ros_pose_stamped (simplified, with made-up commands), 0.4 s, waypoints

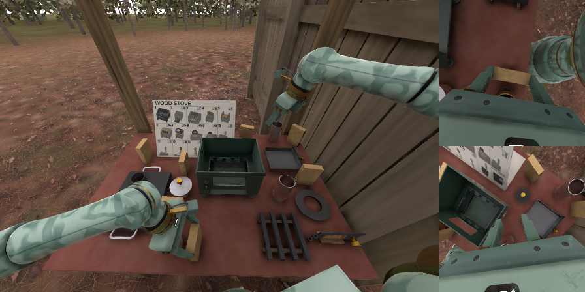R 562 -359 293, 29 18 -94, 49 -87 -1, 40. L 316 14 121, -17 -39 -90, -92 39 0, 75. Base. Head -17 43. Camera 170 -25 599, 70 -22 -68, -30 -96 0
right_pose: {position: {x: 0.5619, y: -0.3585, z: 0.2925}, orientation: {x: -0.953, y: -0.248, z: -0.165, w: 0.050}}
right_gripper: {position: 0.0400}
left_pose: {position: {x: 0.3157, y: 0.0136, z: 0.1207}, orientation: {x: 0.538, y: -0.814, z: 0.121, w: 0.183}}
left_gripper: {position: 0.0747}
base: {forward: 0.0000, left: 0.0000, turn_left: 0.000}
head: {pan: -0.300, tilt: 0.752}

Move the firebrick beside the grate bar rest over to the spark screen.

right_pose: {position: {x: 0.5579, y: -0.3723, z: 0.2763}, orientation: {x: -0.930, y: -0.331, z: -0.151, w: 0.055}}
right_gripper: {position: 0.0370}
left_pose: {position: {x: 0.3151, y: 0.0139, z: 0.1286}, orientation: {x: 0.538, y: -0.814, z: 0.121, w: 0.183}}
left_gripper: {position: 0.0897}
base: {forward: 0.0001, left: 0.0000, turn_left: 0.000}
